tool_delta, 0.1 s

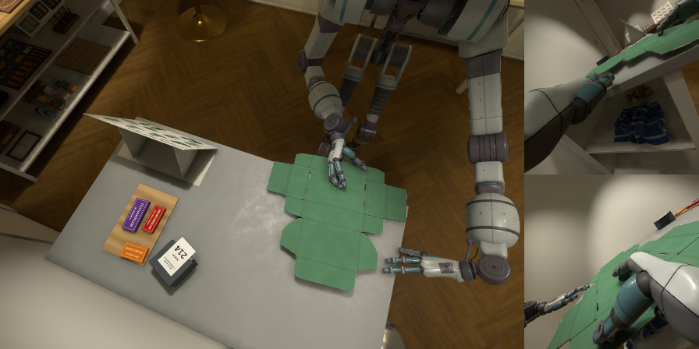R 328 1031 407, 56 23 -80, -76 -25 -60, 119, tips 23 -14 152, 30 130 154, 6 130 154. L 506 1097 55, -38 93 -1, 93 38 0, 33, tips 73 -128 92, 38 -175 117, 6 -187 128. Base. Camera 1893, -4 93 38, 100 5 0

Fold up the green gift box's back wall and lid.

R492498502496506491500t497502500i500500500m498500500 L502497498502499500501t499500501i499499502m501499499 B500500500
